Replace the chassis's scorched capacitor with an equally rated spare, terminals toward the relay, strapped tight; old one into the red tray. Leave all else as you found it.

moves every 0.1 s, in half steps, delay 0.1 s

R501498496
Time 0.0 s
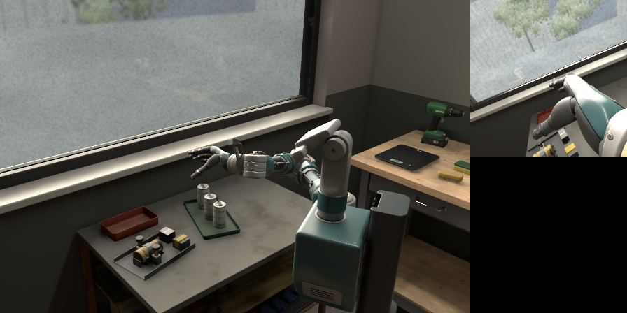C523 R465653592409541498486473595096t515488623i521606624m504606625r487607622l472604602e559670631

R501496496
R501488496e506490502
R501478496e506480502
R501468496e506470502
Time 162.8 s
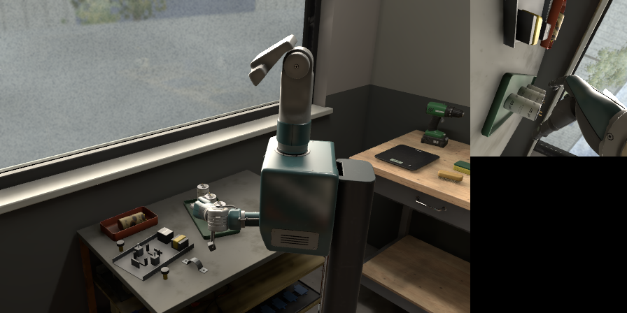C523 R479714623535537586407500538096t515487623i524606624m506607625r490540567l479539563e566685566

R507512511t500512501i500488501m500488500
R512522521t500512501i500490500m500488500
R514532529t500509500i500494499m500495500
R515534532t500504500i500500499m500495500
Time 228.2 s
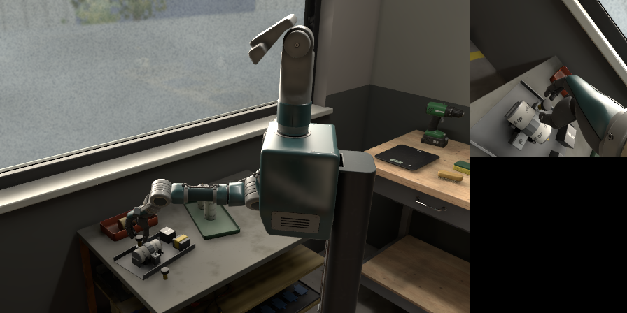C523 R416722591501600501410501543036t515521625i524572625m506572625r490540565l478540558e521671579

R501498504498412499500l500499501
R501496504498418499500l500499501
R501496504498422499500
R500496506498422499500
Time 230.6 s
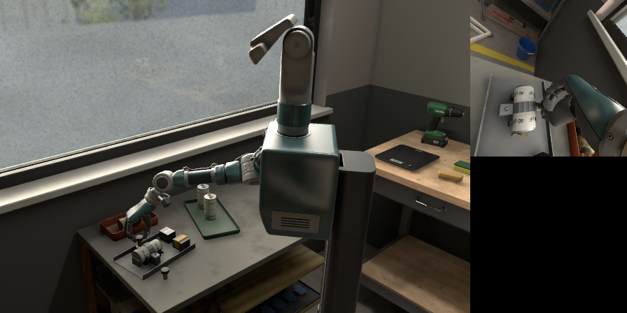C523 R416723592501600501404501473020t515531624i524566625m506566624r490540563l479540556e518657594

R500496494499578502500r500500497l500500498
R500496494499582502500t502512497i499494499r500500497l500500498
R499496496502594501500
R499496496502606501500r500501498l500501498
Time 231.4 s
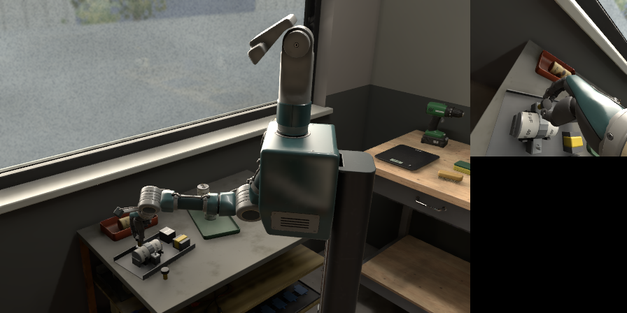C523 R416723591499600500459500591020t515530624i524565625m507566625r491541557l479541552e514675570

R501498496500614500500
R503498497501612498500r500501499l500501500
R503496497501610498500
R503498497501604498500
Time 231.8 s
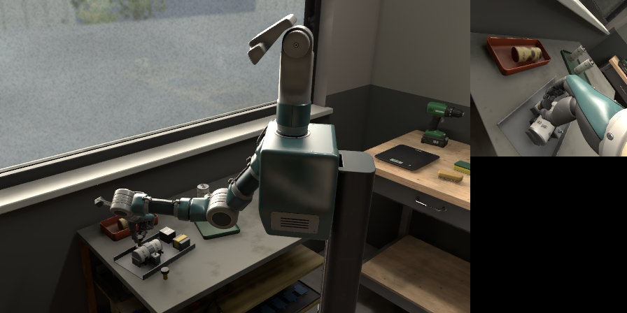C523 R416723592499600500540501592020t515530624i524565625m507565625r490542556l478542551e492672555

R504496495501572498500
R504496493501530498500
hold
hold
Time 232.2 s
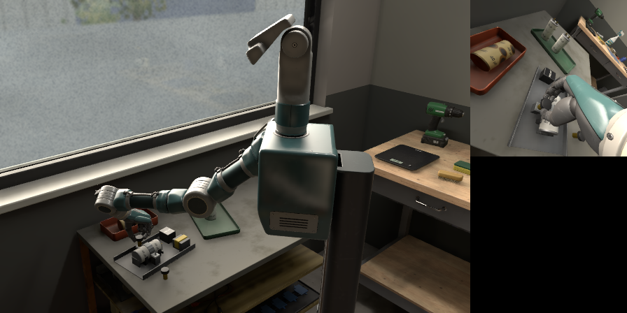C523 R416723591500600500574500567020t515530624i524565625m507565625r490542556l478542551e476661551

hold
R501498496500498500500t501511497i499495498m499495498
R499498497500496500500t500505499i500498499m500498499
R501496498500488500500t500499500i500500501m501500500
R501494498500478500500i500501500m501501500
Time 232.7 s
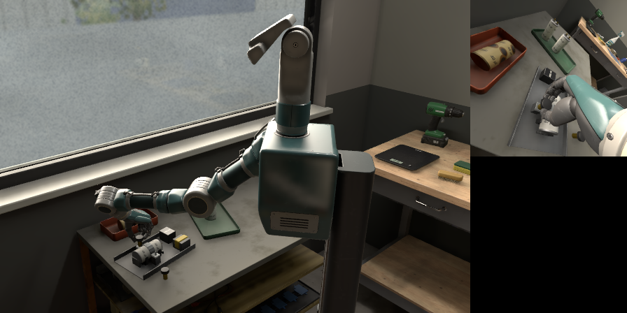C523 R416723591500600500573500568021t515530624i524565625m506566625r490542556l478542551e476660551

R501494498500468500500t500498500i500501500m500501500
R501494498500454500500t500498500i500502500m500502500
R503494499500426500500t500496500i500504500m500503500e573550527
R503496499500402500500t500494500i500504500m500505500r500500503l501498503
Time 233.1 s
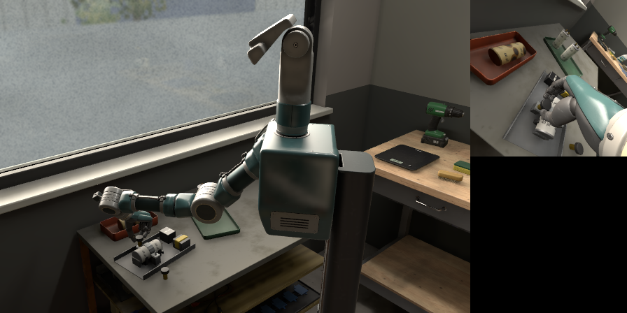C523 R415723591500600500555500584025t515528624i524567626m507569625r490542556l478542551e483667551

R505498497500392500500r500499504l500499503
R503498497498390499500m499501500r500500505l500499504
R503498497499388497500r500499504l500499502e596504576
R501500498500388500500r500500503l501498504
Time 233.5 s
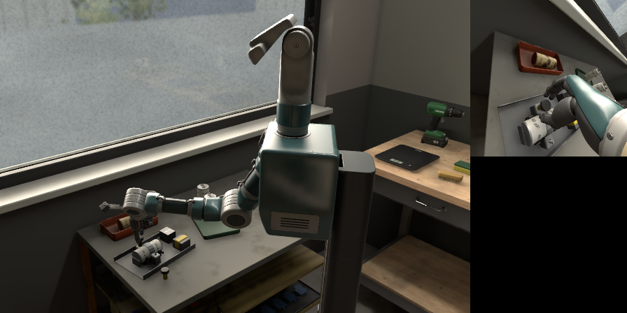C523 R416722591500600500481500598035t515522624i524571626m507573625r490542560l478541554e505676562

R501500498500388500500
R503498499498390499500r500500502
R502496501498398499500r500500502l500500502
R501496503497404501500
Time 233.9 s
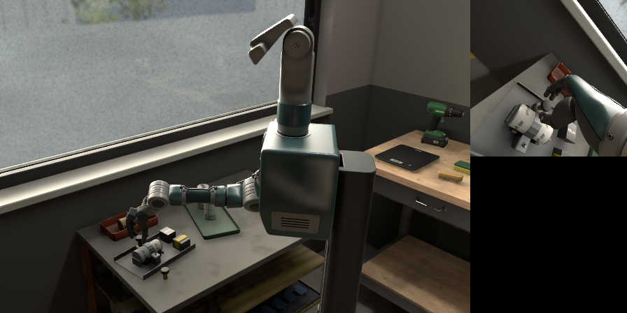C523 R416722591501600501414501551035t515522624i524571626m506572625r490541563l479539558e520671580

R501498503496412501500r500499501
R501496504496420501500r500499501
R501496504498424499500e468456530
R501496504498424499500
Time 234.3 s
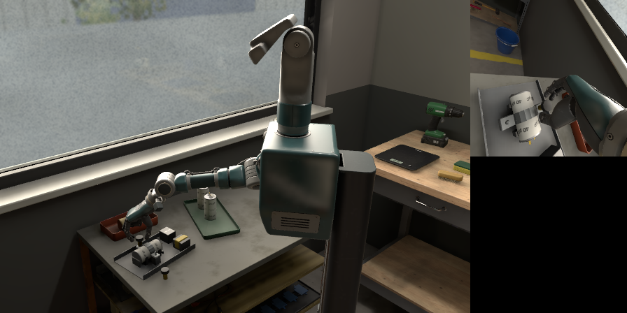C523 R416723591501600500401501487035t515522624i524571626m506572625r490541565l478539559e521659593

R501496504498422499500
R500498500497418501500
R501502498497412501500
R501504498500408500500
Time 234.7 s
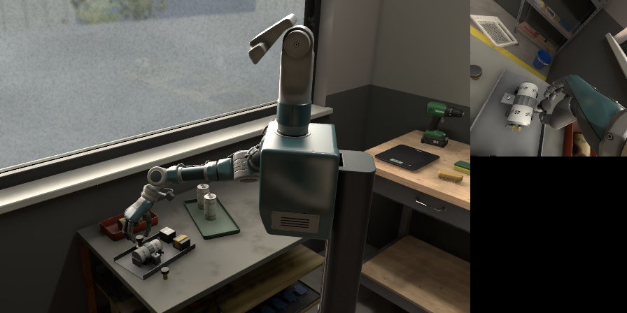C523 R416723592501600500425501434035t515522624i524571626m506572625r490540566l478539559e509654593

R501500498500432500500
R501496496500468500500
hold
hold
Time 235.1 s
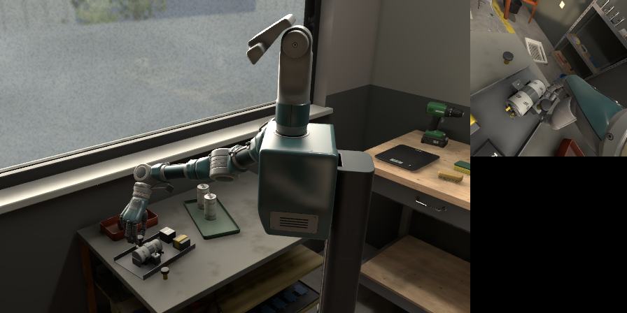C523 R415723591500600499464499407035t515522624i524571626m506572625r490540566l478539559e493650587

hold
hold
R503498497500508500500t500503500i500496500m500497500
R505496497500518500500t500508500i500490500m500491500
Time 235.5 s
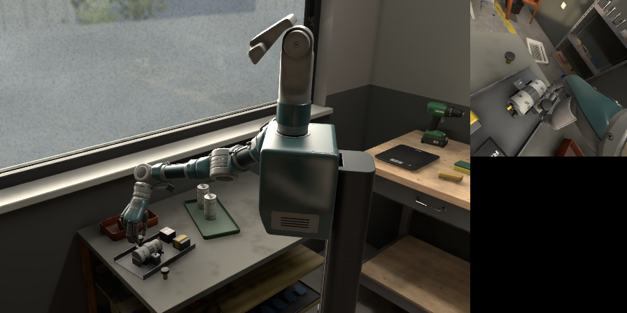C523 R416723592500600500465500406035t515522624i524571626m506572625r490540566l478539559e493650586

R505496497502534501500t500511500i500488500m500488500
R503498497502550501500t500510500i500494500m500492500
R504498499502570501500t500500499m500499499
R504500499502586501500t501505498i498495498m500498498r500500499l501500499
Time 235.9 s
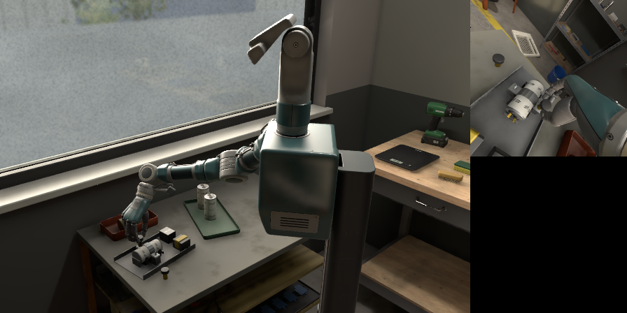C523 R416723592500600500443500418021t515528625i525563626m506564626r490540566l478539559e502653590

R503500497501588503500t502510497i498492497m500494497r500500497l501500497
R503500497501582503500t502514496i498491497m500492497
R501498496499578502500r500500497l501500497
R502498494499578502500m500492497r500500497l501501497e529524488
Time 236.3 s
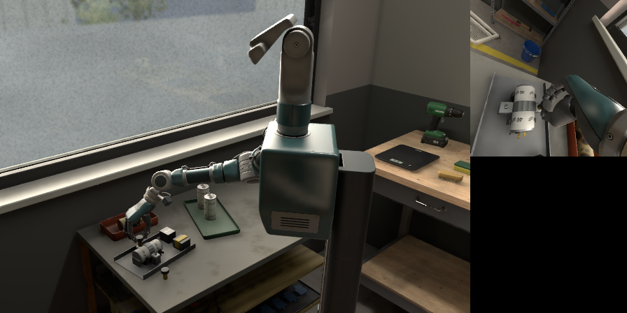C523 R416723592501600500406501467020t514529624i524563626m506565625r490540563l479539557e518656595

R502498494501578503500
R502498494502582501500t503513497r500500497l500500498
R500498494502592501500l500500498
R499498496502606501500t504513497r500501497
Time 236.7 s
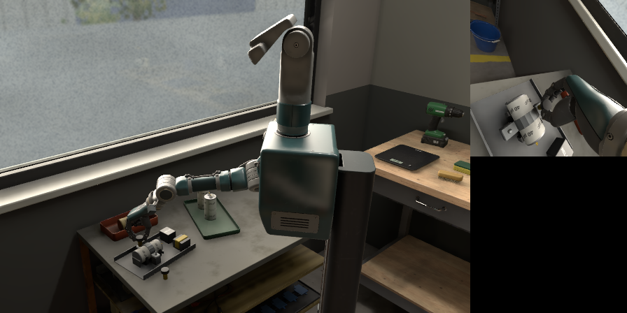C523 R416723592501600499403501524020t514529624i524563626m507564625r490540560l479540554e523663590

R501498496502612501500
R501498496504614501500m499492497l500501499
R501498496504614501500
R499498496502612501500r499501499l500501499
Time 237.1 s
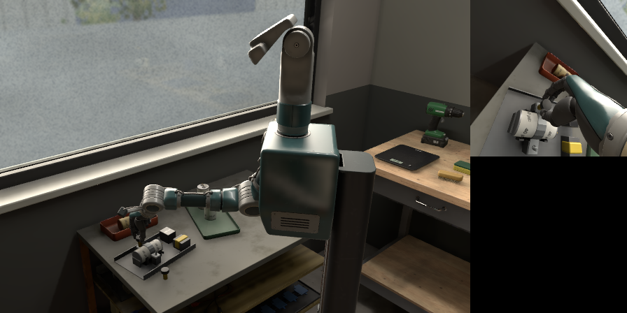C523 R416723592500600499450501587020t515529624i524563626m506564625r490541557l479540552e514674571

R499498496500612500500e391478432
R501498496501612498500
R501498498503610499500r500501499l500501499
R501498496503604499500
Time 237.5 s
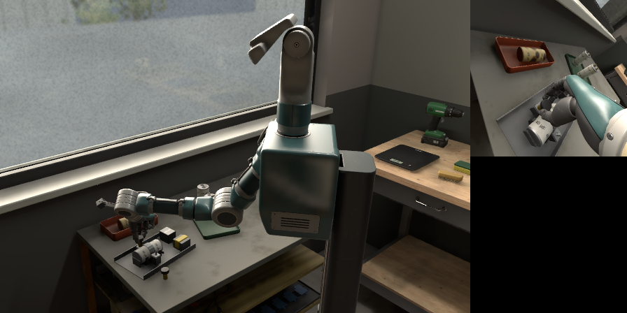C523 R416723592499600499531501595020t515529624i524563626m506564625r490542557l478541551e492672556

R502498494501572498500
R502498494501530498500
hold
hold
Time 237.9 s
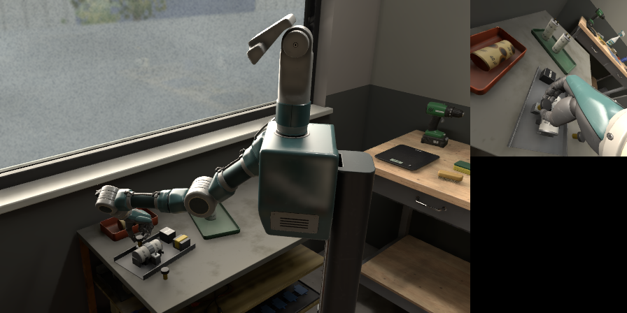C523 R416723592500600500574500567019t515529624i524563626m506564625r490543556l478542551e477660552

R500498494t501509498i499494499m500496499
R497498495498496499500t500502500i500499500m500499500
R499496496498486499500t500499500i500500499m500501500
R501496496500478500500t500498500i500501499m500501499
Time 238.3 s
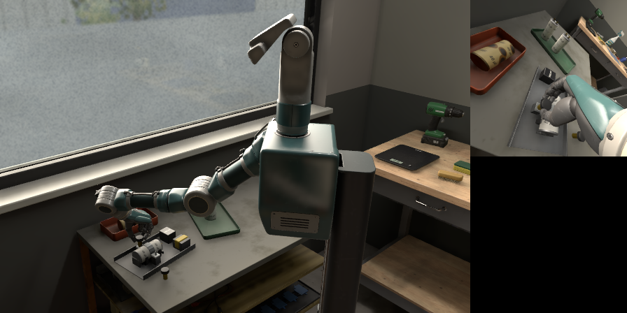C523 R416723591500600500574500568020t516529624i524564626m506565626r490543556l478542551e476660552

R501494496500468500500t500497499i500501499m500501499
R501492496500454500500t499497500i500502500m500502500
R503494497500426500500t499494500i499507500m500506500r500499502l500499501e571548527
R503496497500402500500t499496501m500506500r500497503l501497503
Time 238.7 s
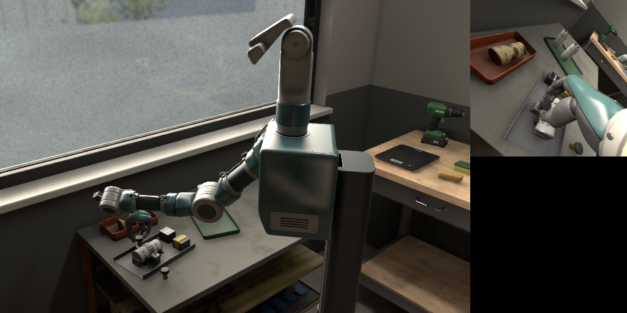C523 R415722591500600500555500584026t516526624i524567626m506567625r490543556l478542551e484667553

R503498497500392500500i500504500m501504500r500498506l501498505
R503498497500390500500t500499500m501501500r500499504
R503498499501388498500r500500503l500500502e595502578
R503498499500388500500m500499500r500500502l500500503
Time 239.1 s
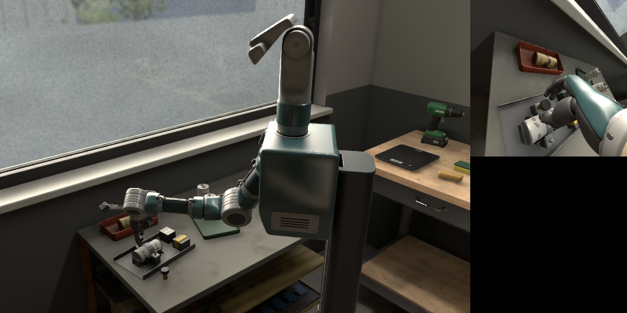C523 R416722591500600500481500598036t515522625i524572626m506573626r490540561l479539555e505675563

R503498499498388499500r500500502
R501498498498390499500r500500502l500500503e553450590
R500498500497398501500r500500502
R501498503497404501500r500500502
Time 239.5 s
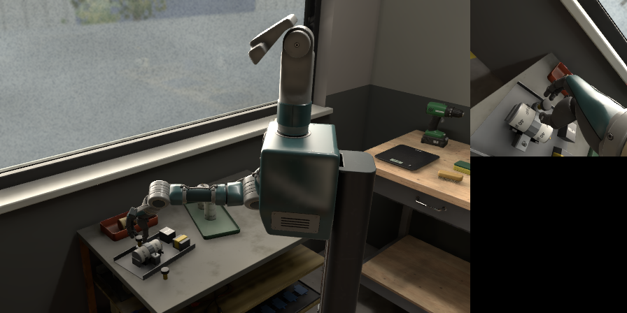C523 R416722591501600501414501551035t515522624i524572626m506572625r490540564l478539558e520669582

R501496504498412499500r500500502l501500501
R501496504498420499500
R501496504497424501500
R501496504497424501500
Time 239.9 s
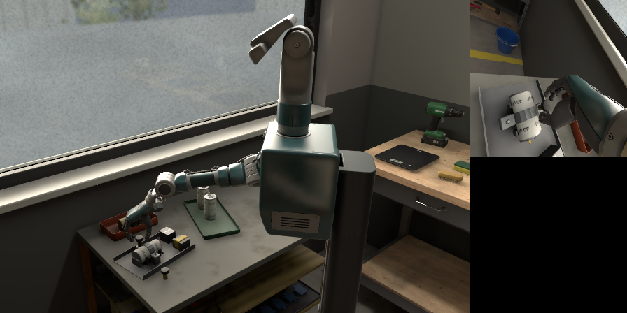C523 R416723591501600501401501486035t515522624i524572626m506572625r490540566l479539560e520657594

R501496504498422499500
R499498502498418499500
R498502499498412499500
R501504498500408500500
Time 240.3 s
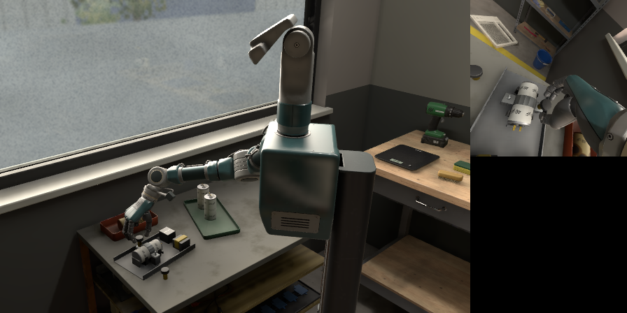C523 R416723592501600500425501434035t515522624i524572626m506572625r490540566l479539560e510654593

R501500496500432500500
R503496497500468500500
hold
hold
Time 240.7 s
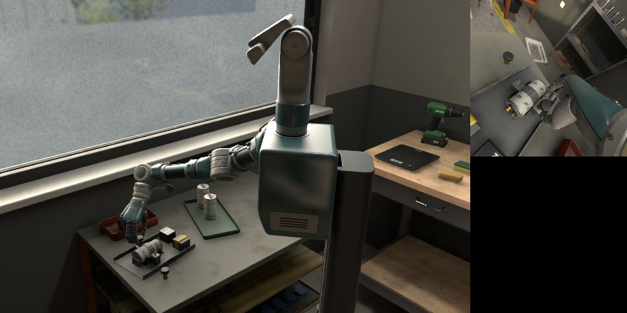C523 R415723591500600500464500407035t515522624i524572626m506572625r490540566l479539560e493650587

hold
hold
Rt500503500i500496500m500496500
R501498496500502500500t500509500i500490500m500491500
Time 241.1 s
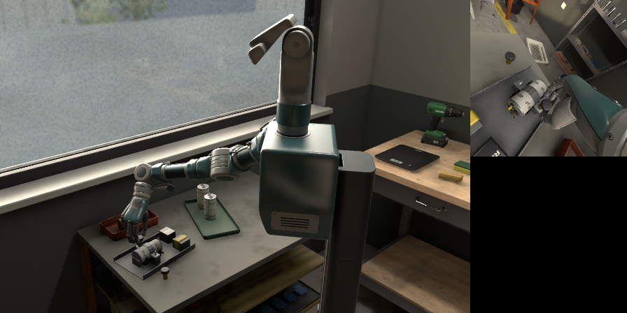C523 R416723592500600500465500406035t515522624i524572626m506572625r490540566l479539560e493650587

R501496498500506500500t500512500i500487500m500487500
R503496497500512500500t500511500m500489500
R503498497502526501500t500503499i499497499m500498499
R504500499502538501500t502514495i498494497m499494496r500500498l500500498
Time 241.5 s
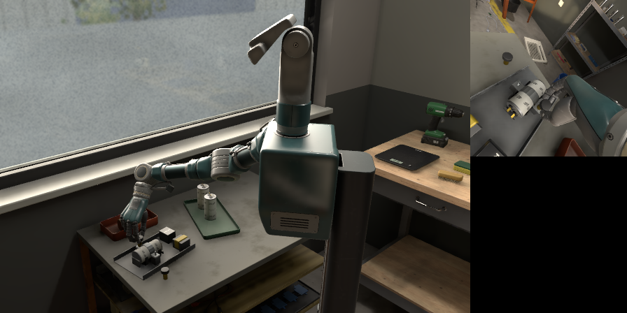C523 R415723592500600500460500408021t515528625i525563627m507563627r490540566l479539560e494651588

R504500499500546500500t503524491i497490496m499490494r500500497
R503498499500552500500t503525491i498487495m499488494r500500497l501500497e554508521
R503498497501554503500r500500497
R503498497501554503500r500500497l501500497
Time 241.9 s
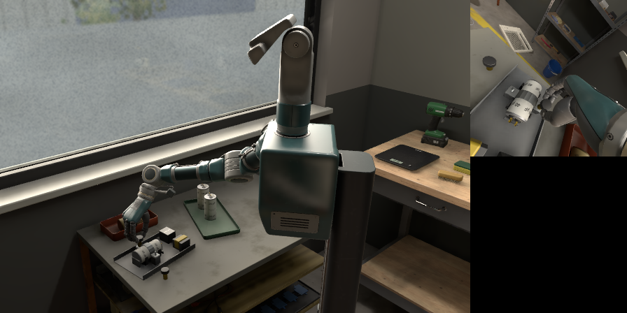C523 R416723592501600500433501426019t515530624i524564626m506563625r490540564l479539558e506654592

R503496497500554500500i497487496r500500497
R501498496500554500500r500500497l500500498
R501498496501554503500r500500497l500500498
R503496497501554503500
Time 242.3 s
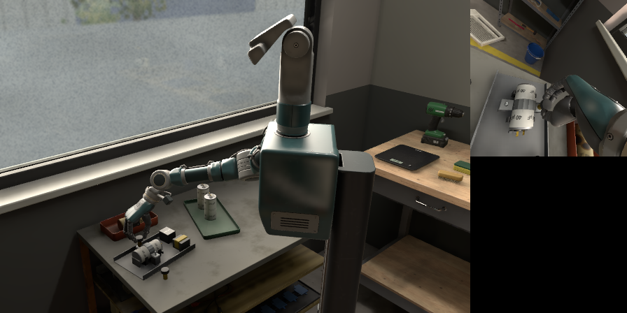C523 R416723592501600500409501459019t514530624i524563626m506563625r490540560l479539555e516654595

R501498496500554500500r500501498l500501498
R501498496500554500500
R501496496500554500500
R501498496500552500500t504523492r499501499l500501499
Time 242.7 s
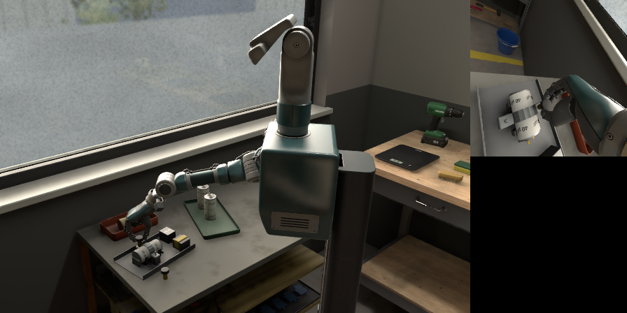C523 R416723592500600500400500497019t514530624i524564626m506563625r491540558l479540552e521656595

R501496496501540503500
R501496496501526503500
R501496496500518500500r500502499l500501499
R501496496500518500500
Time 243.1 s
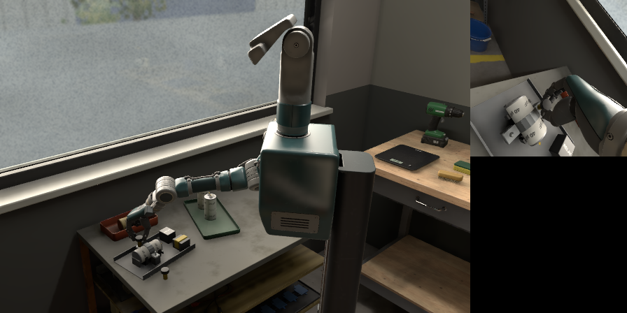C523 R416723592500600500404500527019t514530624i524564626m506563625r490541557l478541551e522661591

R501496498500518500500
R501496498502518501500
R501496498502518501500
R501496498500518500500
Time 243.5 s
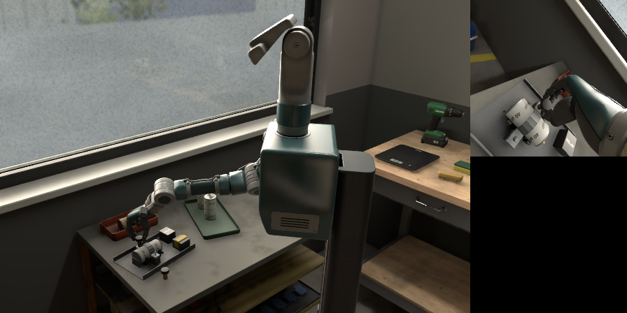C523 R416723592500600500408500540019t514530624i524564626m506563625r490543556l478542551e522664589

R503498499500500500500
hold
hold
hold
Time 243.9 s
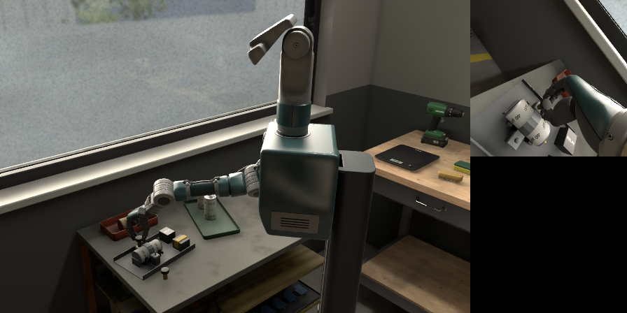C523 R416723592500600500410500543019t515530624i524564626m506563625r490543556l478542551e522664588

R501498496
hold
R501498496500514500500
R501498496500534500500
R501498496502546501500
R501498496502550501500
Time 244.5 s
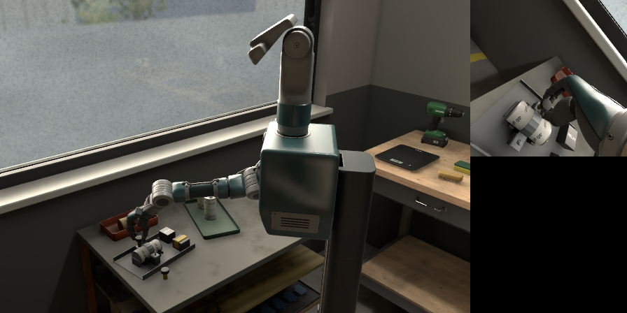C523 R416723592500600499415500553019t515530624i524564626m506563625r490543556l478542551e520666585

R501498496502552501500
R503498497500552500500
R503498497500552500500
R503498497502552501500
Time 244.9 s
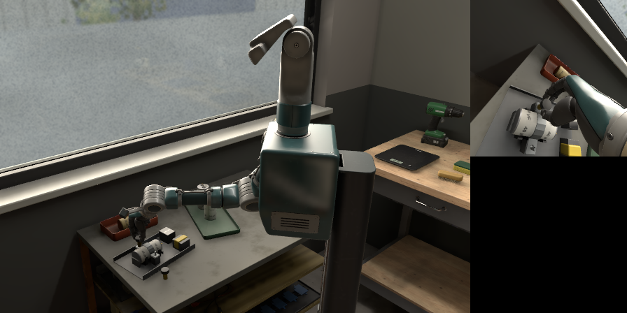C523 R416723591500600499441501581019t514530624i524564626m506563625r490543556l478542551e515672576

R501498496502538501500
hold
R503498499500504500500
hold
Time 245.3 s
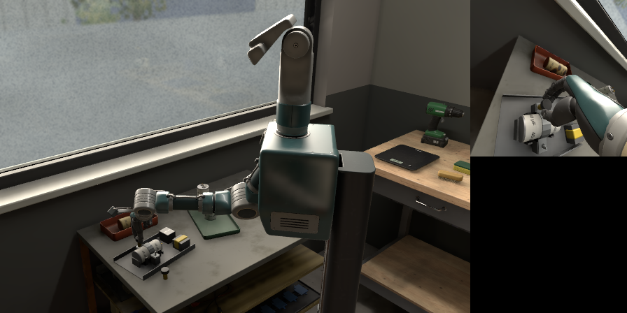C523 R416724591500600500464500593019t513530624i524563626m506564625r490543556l478542551e510674570

hold
R503498499500514500500
R503500499500534500500e468498482
R501500496502548501500
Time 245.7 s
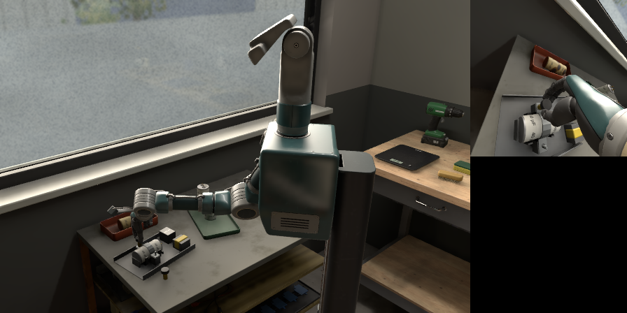C523 R416724591500600499468501595019t513530624i524563626m506564625r490543556l478542551e509674569

R501500496502552501500
R503500497500552500500
R503500497500552500500
R503500497501552498500t509522492m500486494
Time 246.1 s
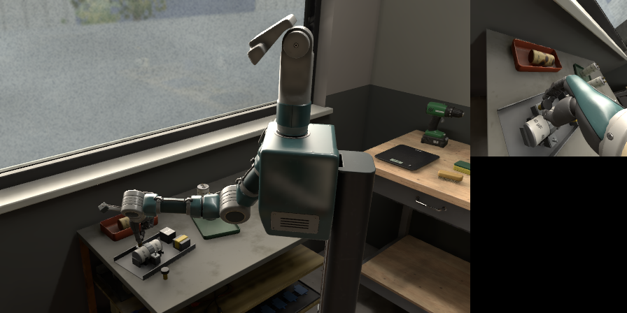C523 R416724591499600500504500600018t511530624i524563626m506565625r490543556l478542551e500673563

R503500497501550498500
R503498497500538500500t512523492
R503498499500500500500
R503498499t514523492m499485494
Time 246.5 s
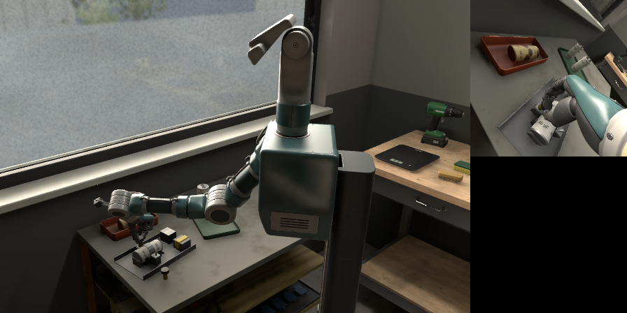C523 R416724591500600500538500593018t509530623i524562625m507565625r490543556l478542551e490670557

hold
hold
hold
Rt513523492m499487495
Rt507511497i499494498m499493497
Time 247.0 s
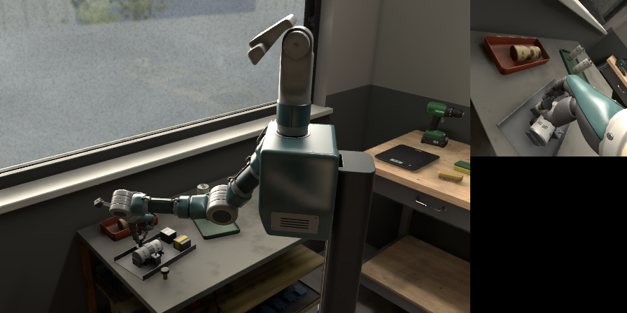C523 R416724591500600500532500595018t510530624i524562625m506565625r490543556l478542551e492671558

Rt499500500i500501500m501500500
Rt500499500m500501500
Rt500499500i500502500m500502500
Rt501498500i500502500m500502500
Rt501497500i500503500m500503500
Rt503492500i499510500m500507500r500499502l500499501
Rt504494501i499508500m500505500r500498506l501498505
